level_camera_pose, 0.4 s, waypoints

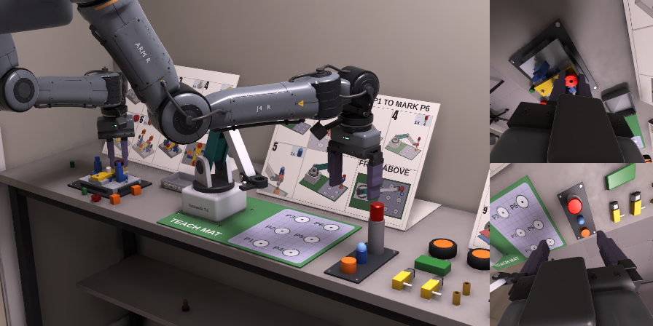R 207 569 1478, 0 100 0, 63 0 -77, 94. L -356 674 1978, 0 100 0, 99 0 16, 24. Base. Camera 732, -1 33 94, 100 3 0
R552642620500600500563500423094 L411669745500600500599500516024 B500500500

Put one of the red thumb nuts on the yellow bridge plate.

L411669745500600500571500429001
